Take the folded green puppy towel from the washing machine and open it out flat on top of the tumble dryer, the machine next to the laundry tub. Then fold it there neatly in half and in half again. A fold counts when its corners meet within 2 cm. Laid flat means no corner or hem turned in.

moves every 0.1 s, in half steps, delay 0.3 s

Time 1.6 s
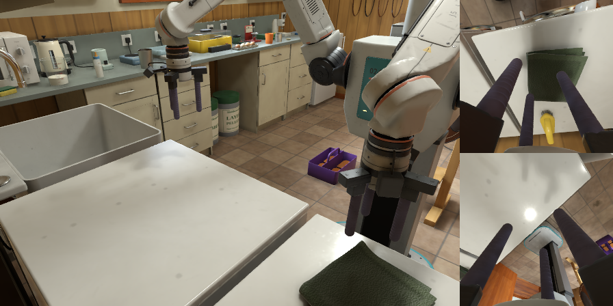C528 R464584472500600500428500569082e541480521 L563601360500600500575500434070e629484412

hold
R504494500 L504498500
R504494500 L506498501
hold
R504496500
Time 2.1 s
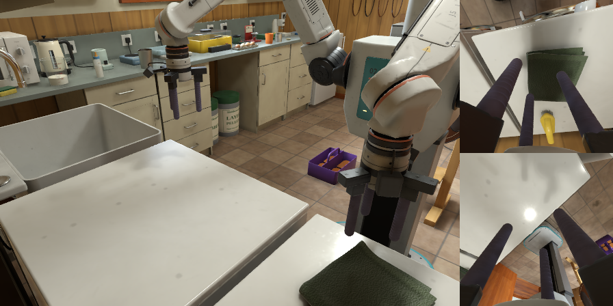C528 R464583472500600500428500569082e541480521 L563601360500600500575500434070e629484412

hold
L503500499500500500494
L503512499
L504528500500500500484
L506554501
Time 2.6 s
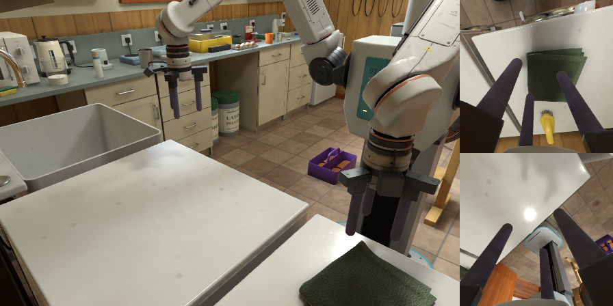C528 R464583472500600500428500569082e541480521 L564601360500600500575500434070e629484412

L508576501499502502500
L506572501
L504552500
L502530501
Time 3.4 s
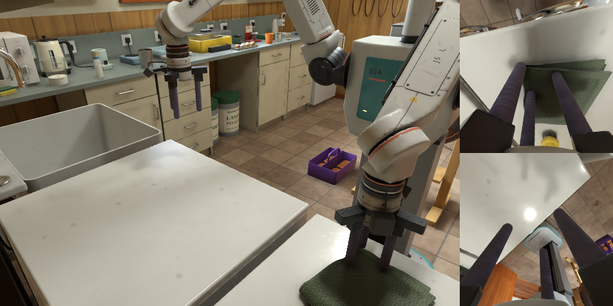C528 R464583472500600500428500569082e541480521 L565620360500600500575500433054e622491406

L503506499502500501486
L503504499502500501490
L503504497500500500490
L503504497501500498490
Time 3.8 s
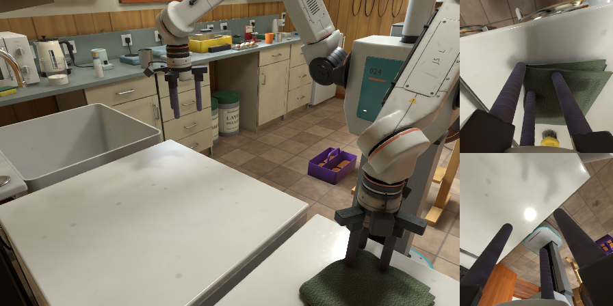C528 R464583472500600500428500569082e541480521 L564621360500600500574500433054e622491406

L503502499500500500490
L503504499500500500490
L503504499500500500490
L503504499500500500490
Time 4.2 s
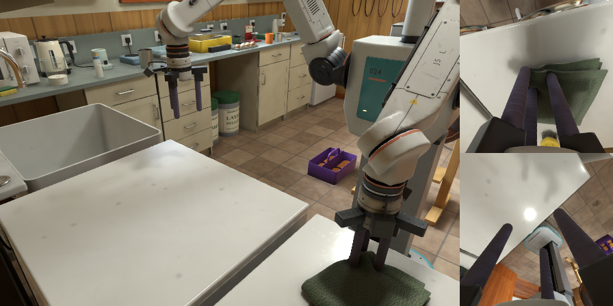C528 R464583472500600500428500569082e541480521 L564621359500600500574500433031e622492405

L504504502502500501490
L504504502502500501490
L504504502501500498490
L504504502501500498491
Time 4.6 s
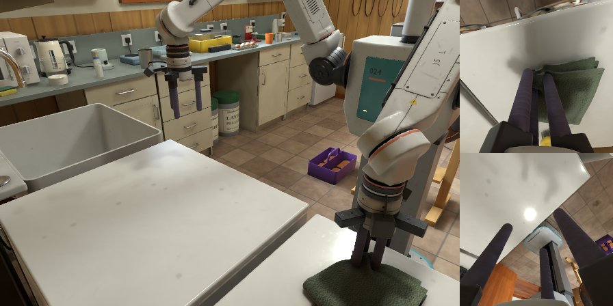C528 R464583472500600500428500569082e541480521 L564621359500600499574500433023e622492406

L504504502502500501491
L504504502502500501492
L504504502500500500492e503506484
L504504502500500500492e514506469
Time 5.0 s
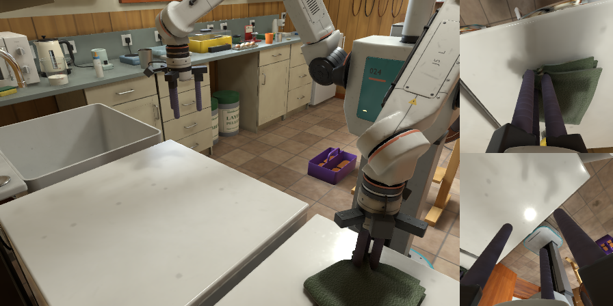C528 R464583472500600500428500569082e541480521 L564621358500600500574500433017e622492405

Le520508461
Le523510460
Le523512460
Le521512459
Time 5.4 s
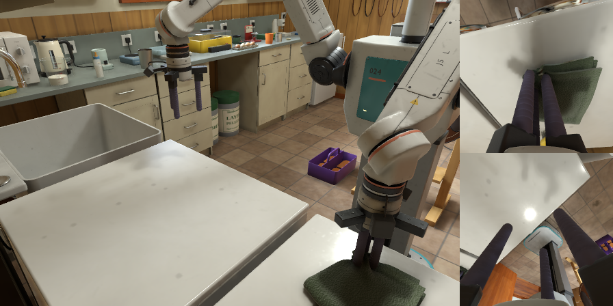C528 R464583472500600500428500569082e541480521 L564621358500600499574500433016e624492402

Le522514457
Le522516457
Le521518459
Le521520459
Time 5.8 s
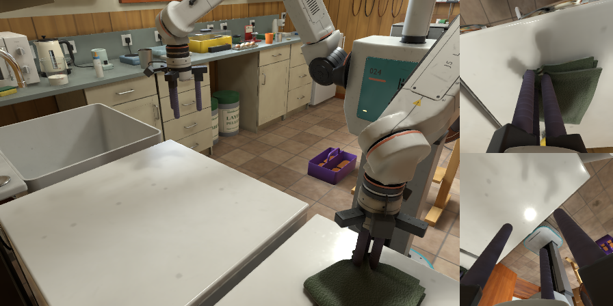C528 R464583472500600500428500569082e541480521 L564621358500600500574500433016e630492395

Le523524460
Le523524460
Le521526459
Le521528459
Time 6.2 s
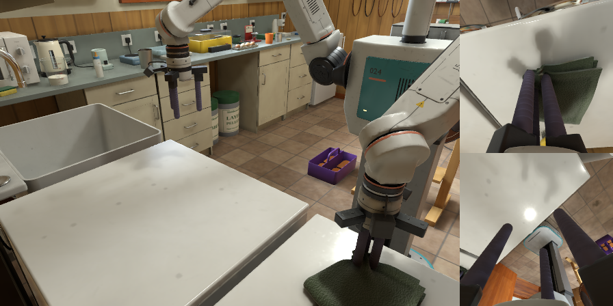C528 R464583472500600500428500569082e541480521 L564621359500600500574500433016e636495387

Le521530459
Le521532459
Le520536461
Le519538463
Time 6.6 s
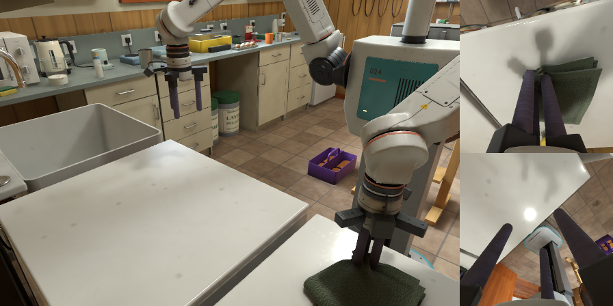C528 R464583472500600500428500569082e541480521 L564621359499600500574500433016e642499379

Le519540463
L504504502e519540463
Le516542464
Le516544465
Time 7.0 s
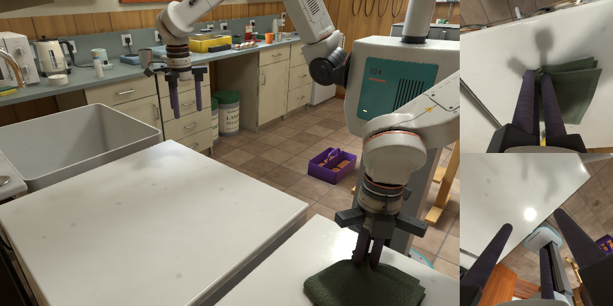C528 R464583472500600500428500569082e541480521 L564621359499600500574500433016e647505371

Le517546468
Le513546471
Le513548471
R502498501 Le512548473
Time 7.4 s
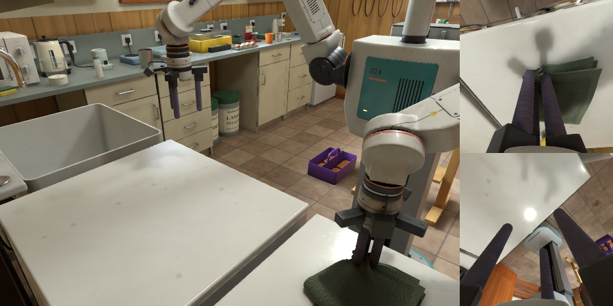C528 R464583472500600500428500569082e541480521 L564621359499600500574500433016e652512364

Le512548474
Le508550477
Le507550479
Le506550481
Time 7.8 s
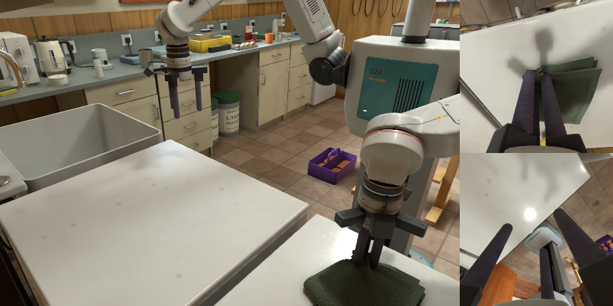C528 R464583472500600500428500569082e541480521 L564621359499600500574500433016e657521358

Le506548483
Le506554483
Le505552485
L500498504e498540490
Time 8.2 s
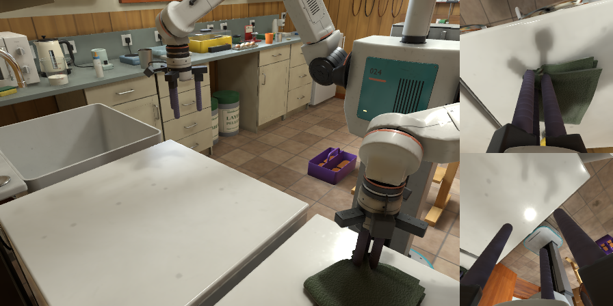C528 R464583472500600500428500569082e541480521 L564621359499600500574500433016e659531354

L489482515e483514499
L471464526501498498500e465488509
L446450542500494500500e439472519
L427452550500490500500e420472526
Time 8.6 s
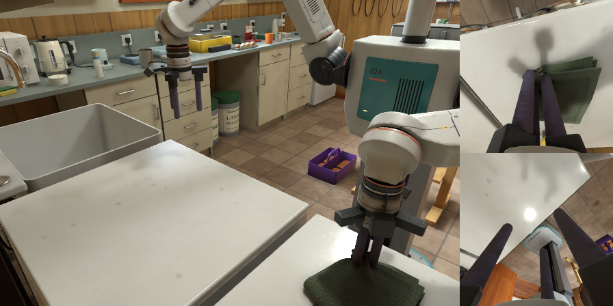C528 R464583472500600500428500569082e541480521 L564620359500600500574500433016e661540351

L413472551500482500500e406480532
L406490548499478502500e399490538
L402500546499476502500e399498544
L402500546499474502500e398504551
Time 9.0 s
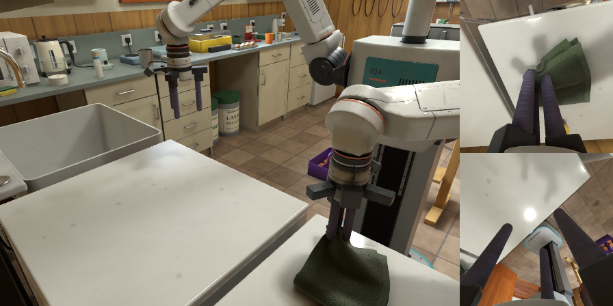C528 R464583472500600500428500569082e541480521 L550611368500600500578500438016e649535354

L405502549499474502500e402508557
L406502552498474504500e406510563
L409502556498472504500e410516569
L414502560499472502500e413522575
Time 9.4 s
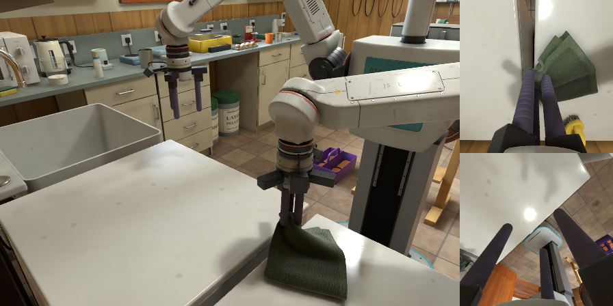C528 R464583472500600500428500569082e541480521 L528611379501600500588499453015e627533365

L419506567499472502500e419522582
L425506574498472504500e426522585
L433508580500474504500e433534581
L442510579500476504500e443540577
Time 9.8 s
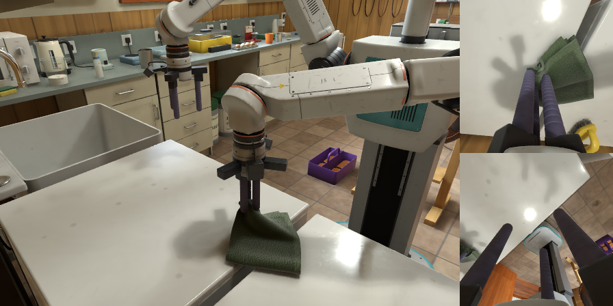C528 R464583472500600500428500569082e541480521 L508612393501600500596499472015e607536380

L451518570501482507500
L459522556500488509500
L472522538500494511500
L485518524500498509540
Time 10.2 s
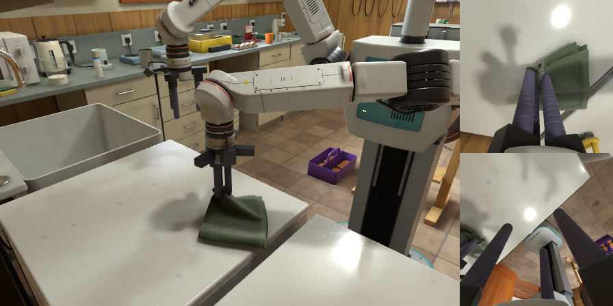C528 R464583472500600500428500569082e541480521 L493615410500600500600500490015e592542399

L495508511502500505540
L501500503501500503540
L504498500501498503530
hold
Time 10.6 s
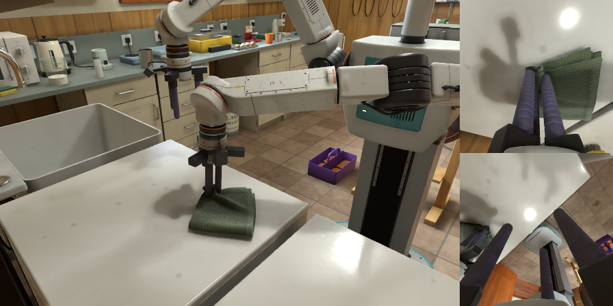C528 R464583472500600500428500569082e541480521 L487619418494600501600506493020e588545406

L504498500500500500500
hold
hold
hold
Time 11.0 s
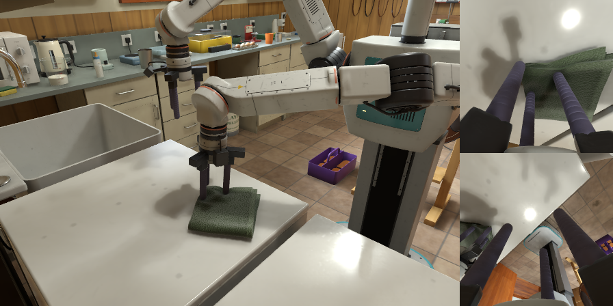C528 R464583472500600500428500569082e541480521 L487619418493600501600507494058e589545405

hold
hold
L505500498
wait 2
L505486498
R504498500 L508468497
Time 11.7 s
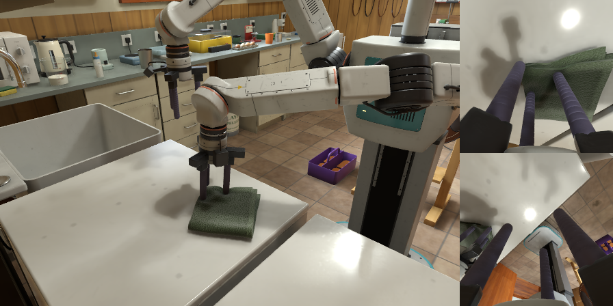C528 R464583472500600500428500569082e541480521 L487620418493600501600507494058e589545405

R510500493500502500500 L518438489499506497500e507482494
R520502485500506500497 L531416481499512497503
R535508470500512500500 L545434474499522497500
R548514456499516502500 L557466471499534497506
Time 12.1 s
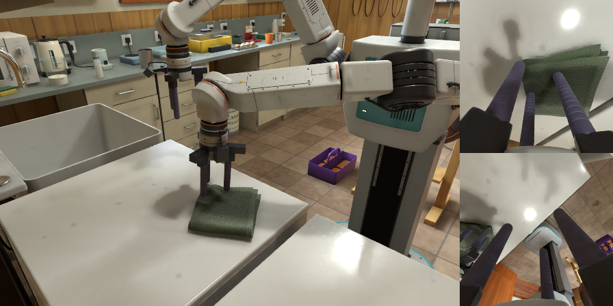C528 R464583472500600500428500570082e541480521 L488615417494600501600506493058e589543404

R553518451499518502500 L560486468499538497500e541490439
R553518451500518500500 L559492467501538498500e540498441
R553518451500518500500 L558494469499538497500e542500446
R552518453498520499500 L559492472499536497505e539500452
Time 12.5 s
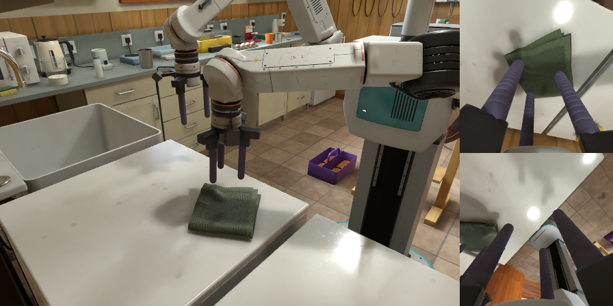C528 R472586464499600500435500576079e545478515 L498603411495600501596505473064e597534395

R554516454498520499497 L559492472499536497500e540502455
R554516454500518500500 L560492470499538497500e543506454
R553516451500518500500 L560492470499538497500e544508456
R553518450500518500500 L558494469499536497504e545510459
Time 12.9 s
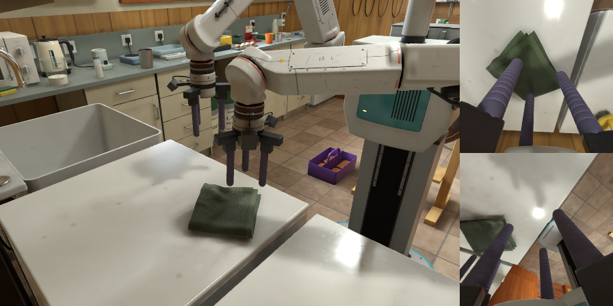C528 R483591453500600500448500585079e551477506 L510602404496600501585504447069e607532382

R553518451498518499500 L558494469499536497500e543510462
R552516453498518499497 L560492470499538497503e545510463
R554516454500518500500 L559492472501538498500e547512464
R554516452500518500500 L558492469499536497500e548514467
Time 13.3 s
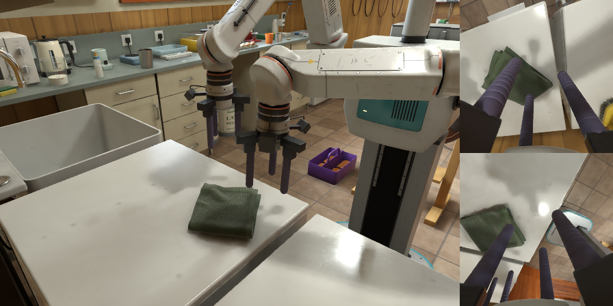C528 R495595442500600501460499592076e557477497 L523601397498600501566502425073e618533371

R553518451498518499500 L558492469498536499500e547516469
R552518453498518499500 L557492471499538497505e548514471
R552518453500518500500 L557494471499538497500e546514475
R548516456500518500497e512514468 L554494474499534497500e546516477
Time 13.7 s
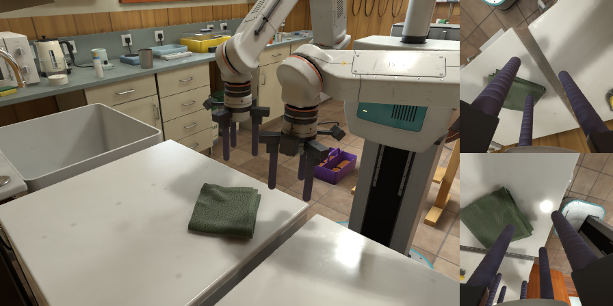C528 R506599431500600500474499597073e564478488 L535599390498600501541501409076e629535363

R535510470500512500500e495508487 L539494481499524497500
R518504484498506499500e489504495 L521496492498514499500
R506502496e490504498 L509498500
Re493504497
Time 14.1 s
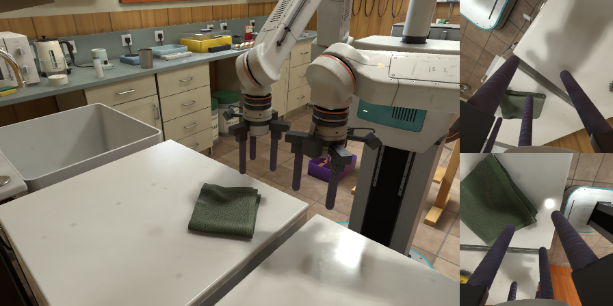C528 R517603421500600501488499599073e570481480 L547598384499600500515501401081e641538356

hold
hold
hold
hold
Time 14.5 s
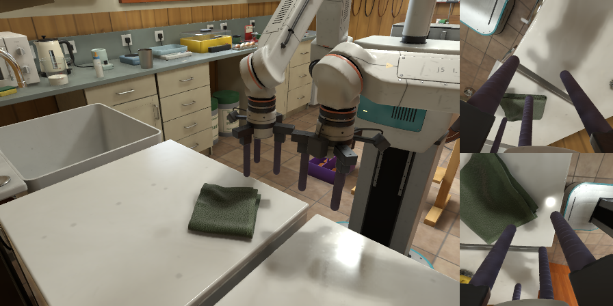C528 R518604420500600500489500599070e569481480 L549598383500600500510500401081e644539355

hold
hold
R499500502 L498498504
R498500504 L496498505
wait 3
R491504496498502504496
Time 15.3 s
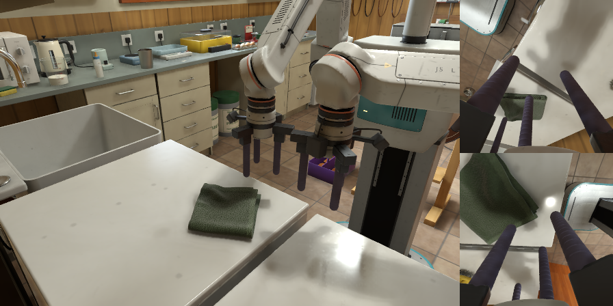C528 R518604420500600500489500599070e569481480 L549598383500600500511500401081e643539355

R478516490498504505485
R458536481494504508500 L502498501
R446552474491504511500
R464554484494504508500
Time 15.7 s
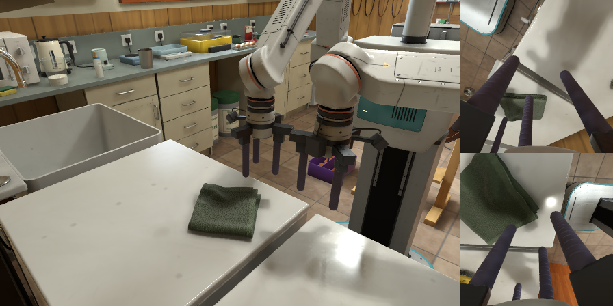C528 R517605419499600500490500599070e569481479 L549598383500600500511500401081e643539355

R486546496
R499530502
R501514503499500502486
R502504501
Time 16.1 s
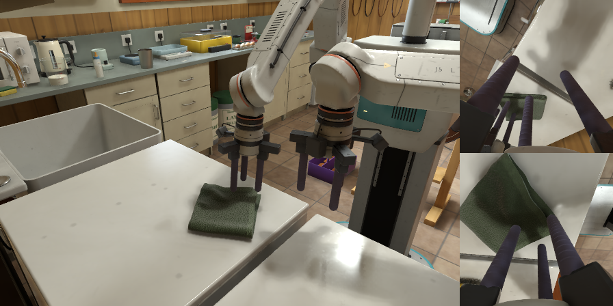C528 R508615415493600496493504600055e564487472 L548598383500600500511500401081e643539355

R500502500500500500490
R498500499498498499490
R497498501498500499490
R497498501500500500490
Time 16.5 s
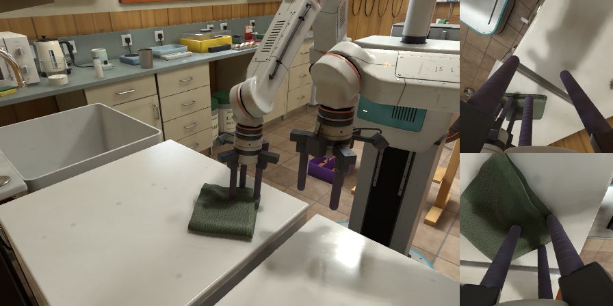C528 R507620415492600496493504600050e563489470 L549598383500600500511500401081e643538355

R498498499500500500490
R500498500500500500490
R499498502499500502490
R501498503499500502490
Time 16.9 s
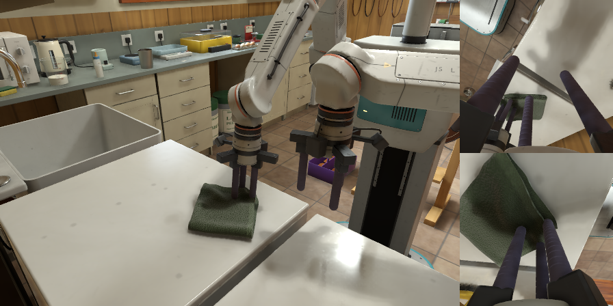C528 R507620414493600495493504600034e562489470 L549598383500600500511500401081e643539355

R501498503500500500490
R502500501500500500490
R502500501500500500493
R501500503500500500492
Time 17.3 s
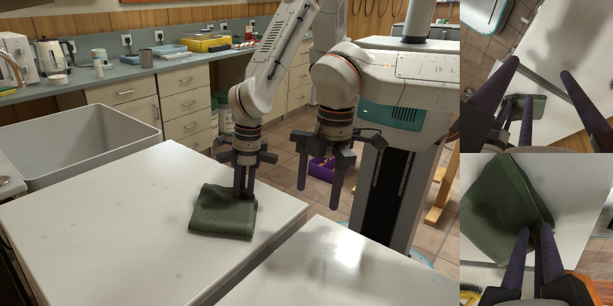C528 R507620414492600495493504600025e562489470 L549598383500600500511500401081e643539355

R501498503500500500495
R499496502500500500495
R495486498501500498495
R489474495502500495500
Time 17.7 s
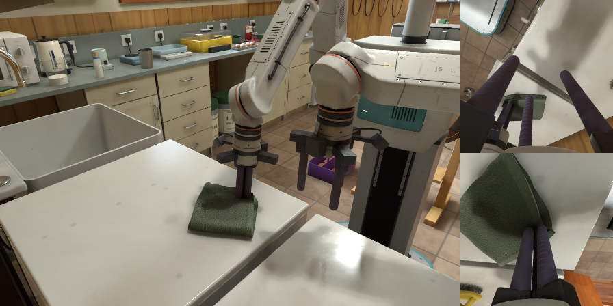C528 R507620414492600495493504600010e562489470 L549598383500600500511500401081e643539355

R481458489506500492500 L498498505
R471448487508500488500 L492500512500500500497
R459452488505500485500 L474504532
R450466493504500482500 L456508553e442506522
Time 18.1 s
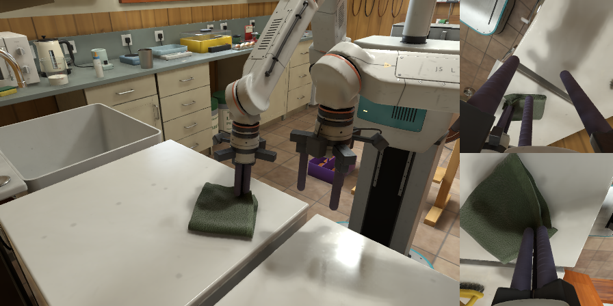C528 R505617413494600496493503600010e561489471 L549598383500600500511500401081e643539355

R447478500502500481500 L446510566e432506529
R448484503501500483500 L445510569500500500496e432506533
R451486502501500483500 L446510570e430506539
R453486501501500483500 L446510570500500500497e433506542
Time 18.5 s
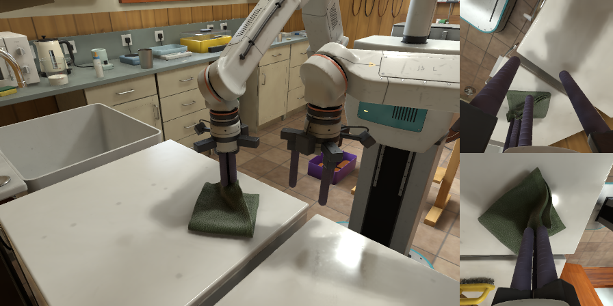C528 R497607410506600501493500600010e551492472 L543599390500600500511500401078e636538358

R454486499499500482500 L445510569e433508547
R454486499501500483500 L448510567e437508548
R462488502502500486500 L458508554501500503500e452510538
R475492502500500491500 L472504538e469512525
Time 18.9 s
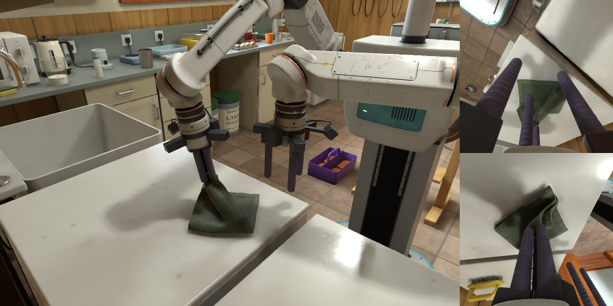C528 R485604410519598502493500600010e536501474 L530602405501600500511500401071e621538367

R491494500500500496500 L489500519e483508514
hold
L503498499
hold
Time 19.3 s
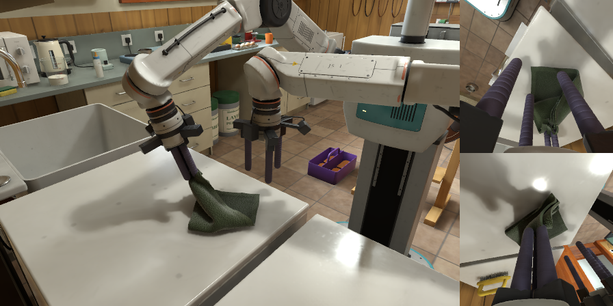C528 R476602411530595502493500600009e526511475 L520604417501600500511500401071e610539376

hold
hold
L504498500
R505496498 L505496498
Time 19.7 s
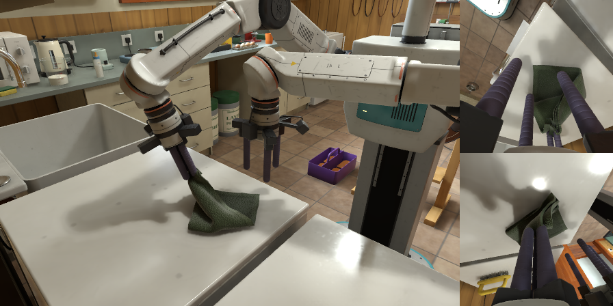C528 R476602410531595502493500600009e525512474 L520604418500600500511500401071e609540376

hold
R504498500
hold
R504498502
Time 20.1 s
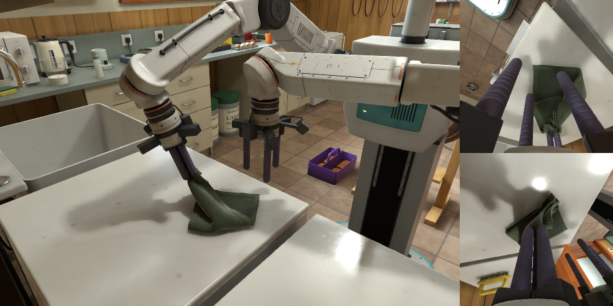C528 R476602410531595502493500600009e525512474 L520604418500600500511500401071e610539376

L495506498500500500494
L482518492
L466536487500500500486
L453556483e464548526
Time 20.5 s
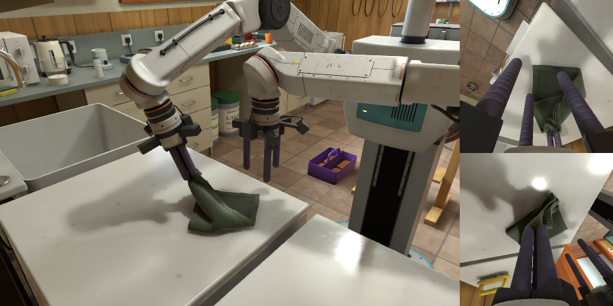C528 R476602410531595502493500600009e525512474 L520604417500600500511500401071e610539376

L458562486e468556523
L481556494e479546512
L496540498e495530502
L503524499e498522499
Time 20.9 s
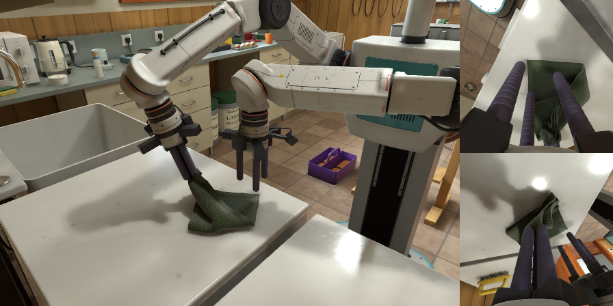C528 R476602410531595502493500600009e525512474 L512612415501600500511500401057e604545380

L503512499499500502486e497514501
hold
L500500500500500500490
L499500497500500500490
